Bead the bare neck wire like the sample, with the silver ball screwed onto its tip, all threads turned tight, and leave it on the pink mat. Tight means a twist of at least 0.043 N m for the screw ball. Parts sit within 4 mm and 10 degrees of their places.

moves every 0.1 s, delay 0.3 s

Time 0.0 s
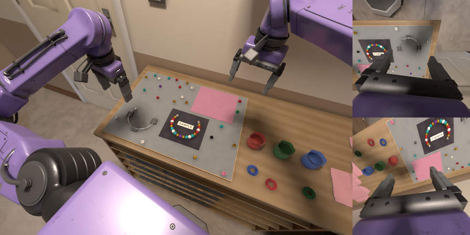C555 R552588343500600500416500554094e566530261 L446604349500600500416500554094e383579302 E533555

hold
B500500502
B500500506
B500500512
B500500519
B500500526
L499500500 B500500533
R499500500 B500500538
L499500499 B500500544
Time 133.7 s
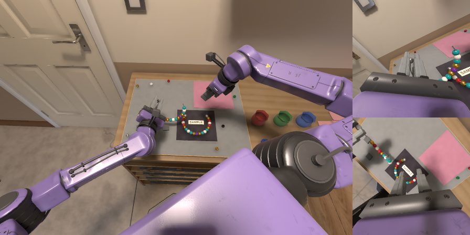C558 R532630356464591521554502584030e616578291 L478634356518514597581554477014e403611252 E468558

R508544452503481509500
R502546450503482509500
R500547449503483508500
R500547449503484508500
R500546450503484508500e499490483
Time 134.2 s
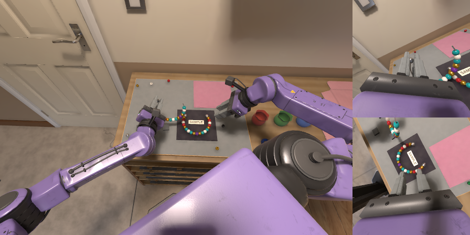C558 R540645340448584514529502596030e618580267 L478634356518514597581554477014e403610252 E468558

R501541455502486507500e500489492
R501533464502488505500e501490500
R501522476501492503500e501495501
R501512487e501496503
hold
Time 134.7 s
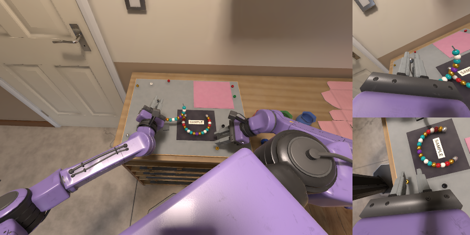C558 R540663320437577505508500600030e618578259 L478634356518514597581554477014e403611252 E468558

R500501498500499500500
hold
hold
R500506500
R500512500
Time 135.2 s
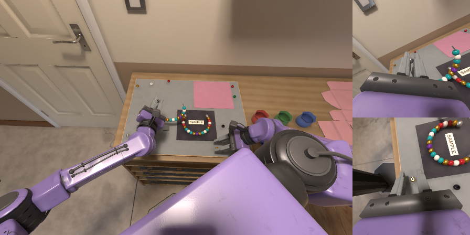C558 R540666317436577503504500600030e618578260 L478634356518514597581554477014e403611252 E468558

R500515500
R500514500
R500509500
R500505500
hold
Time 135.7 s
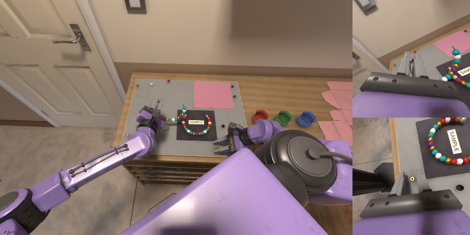C558 R540670317436577502503500600030e618580262 L478634356518514597581554477014e403611252 E468558

hold
hold
R500500500500500500470
hold
hold
hold
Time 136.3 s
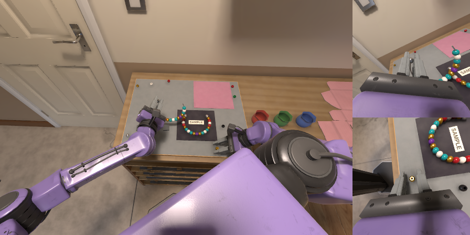C558 R540672317436577502504500600028e618580262 L478634356518514597581554477014e403611252 E468558

R500495499
R500486500
R499473506500502499500
R499460517499506497500
R499453530498510495500
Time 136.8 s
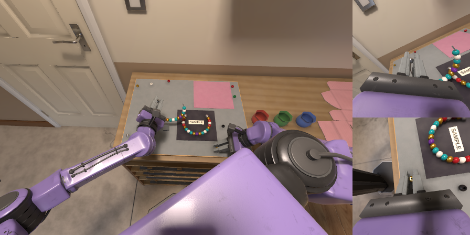C558 R540670317436577502504500600013e618579262 L478634356518514597581554477014e403611252 E468558

R500452541498513492500
R500453549498515491500
R500454552498516490500
R499455553498517490500
R498455553498518490500
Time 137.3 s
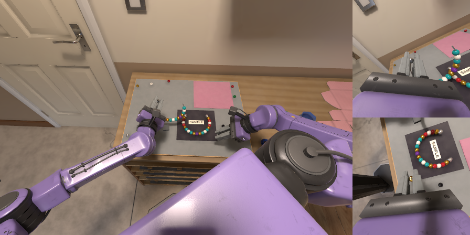C558 R540653329443582508517501599013e618575263 L478634356518514597581554477014e403611252 E468558

R494457551498518490500
R486461547498519489500
R474469539498520489500
R461478529498521488500
R451489518498520488500
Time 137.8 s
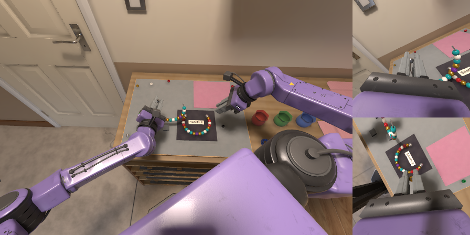C558 R539635350459589517540501591013e618574280 L478634356518514597581554477014e403611252 E468558

R442498508498519489500
R438505500498518490500
R436508496499517491500
R442508494499515492500
R454507494499512493500e449500549
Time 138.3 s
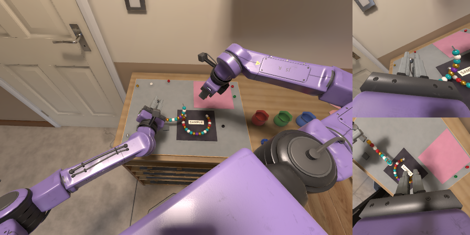C558 R519630358480595522564495577013e607573312 L478634356518514597581554477014e403611252 E468558

R469505496499508495500e464502531
R484503497
R494500498500502500500
R499500499
hold
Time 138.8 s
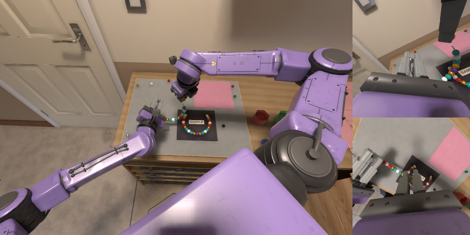C558 R502632356493597523575489566013e588572331 L478633356518514597581554477014e403610252 E468558

R500500500
R500501500
R501505498
R502511496
R504514495500500501500
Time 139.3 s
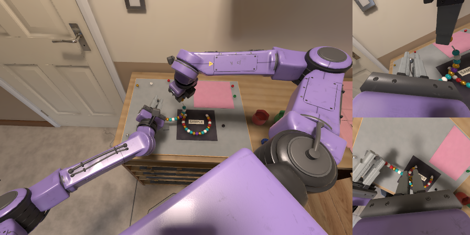C558 R501632356493597523575490565013e588572331 L478633356518514597581554477014e403610252 E468558

R504514495
R504511496500501503500
R503508497500501504500
R503506497500502506500
R503505498500502506500
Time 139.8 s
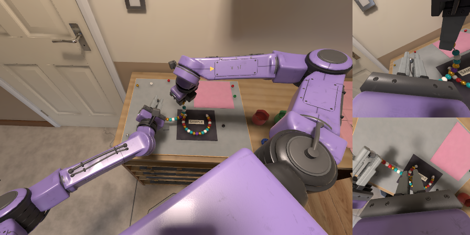C558 R502637354492597523575491565013e589573330 L478633356518514597581554477014e403610252 E468558

R502504498
hold
hold
hold
R500500500500500500516
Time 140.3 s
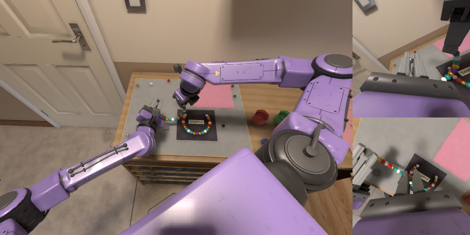C558 R503639354486596524577496563013e593574327 L478633356518514597581554477014e403610252 E468558

hold
hold
hold
R499498500
R496490503
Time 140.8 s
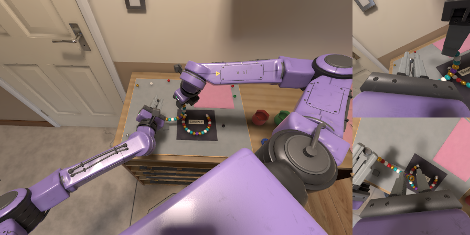C558 R503639354486596524577496563029e593574327 L478633356518514597581554477014e403610252 E468558

R492484508
R487487525502499501500
R484497542503499503500 L500500500500500499500
R482510557504498504500 L499501499499498495500
R483520563504498505500 L499502499498497492500
R483526565504498506500e476513514 L499503498497496489500
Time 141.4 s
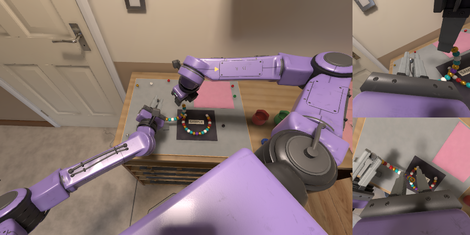C558 R500635358485596524577496564029e590573330 L478633356518514597581554477014e403610253 E468558

R484529565505498506500 L499504497497496489500
R484531564505498506500 L499503497498497492500e504508494
R485533563506498506500
R485535562505498506500
R485536562505499506500 L500499500500500499500
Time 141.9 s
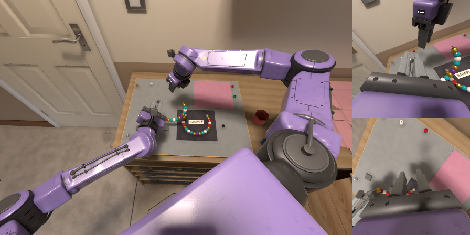C558 R493645384478593529576498565029e580578335 L478635356515515598588544479014e404613251 E468558

R485536561505499506500
R486535559506499505500
R488530549505499505500
R491523537504499503500
R495513522
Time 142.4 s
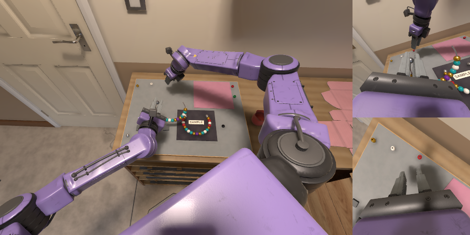C558 R487659409470589533574500567029e563586340 L478635355515515598589541480014e404614250 E468558

R498507511502500501500
R500502504
hold
hold
R500506499
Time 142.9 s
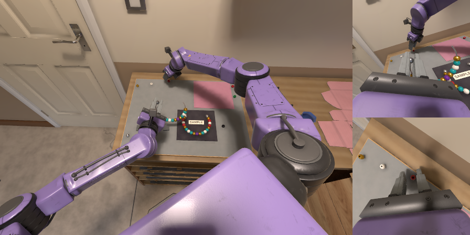C558 R484666422466587536573500568029e554591341 L478635355515515598589541480014e405614250 E468558

R500512499
R500516499
R500514500
R500510500
hold
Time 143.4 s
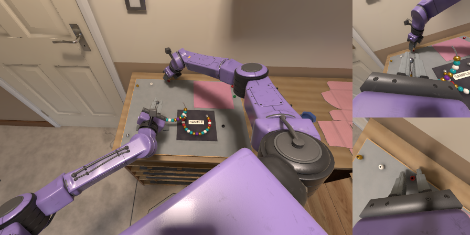C558 R484669422466587537573500568029e553593341 L478635355515515598589541480014e405614250 E468558

hold
hold
R501499500500500500470
hold
hold
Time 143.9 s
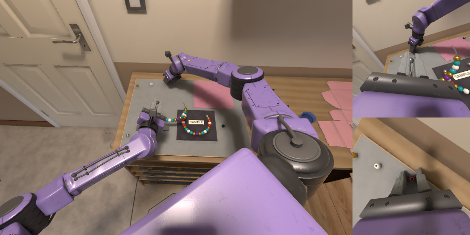C558 R484672422466587537573500568029e552594340 L478635355515515598589541480014e405614250 E468558

hold
R500498500
R500490500
R500480497
R503467485498500497500
R507460470496500493500
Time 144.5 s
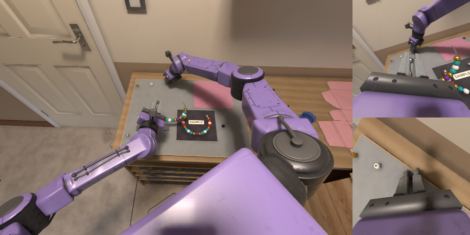C558 R484672422466587537573500568014e552594340 L478635355515515598589541480014e405614250 E468558

R511458455493501489500
R514461445492501486500e532471498
R515464439491502484500
R516466437491502484500
R516467436490502483500
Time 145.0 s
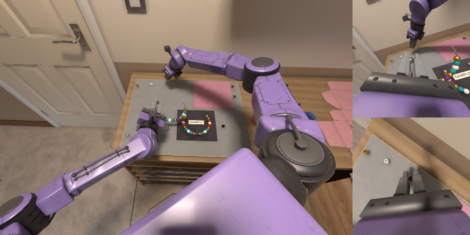C558 R486658412473590534574497568014e563583341 L478635355515515598589541480014e404614250 E468558

R516468435490502484500
R516470433490501483500
R516471433490501484500
R517473433490502483500
R516474436491502484500
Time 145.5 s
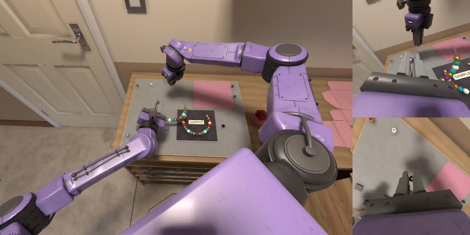C558 R493644387494597523574489567014e571573340 L478635355515515598589541480014e404614250 E468558

R514478445492502486500
R510484457494501490500
R507490474e499497500
R503496487498500497500
hold
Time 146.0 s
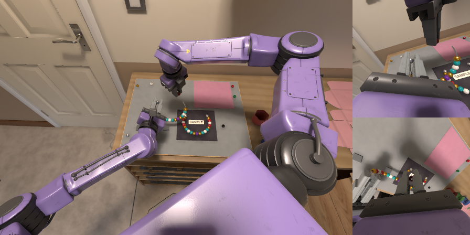C558 R499633362515598511572481567014e572566339 L478635355515515598589541480014e404614250 E468558

hold
hold
R500499500
hold
hold
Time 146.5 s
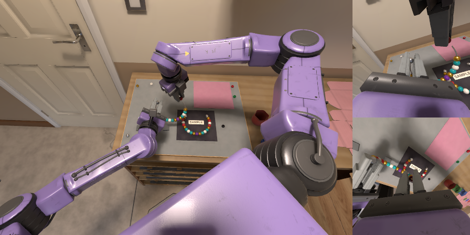C558 R500632357519598509572480567014e572566339 L478635355515515598589541480014e405614250 E468558

R500499500
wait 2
R502504497
R505508494
R507511493
R508511494500500501500
R507510495500501503500
R505509496500502504500
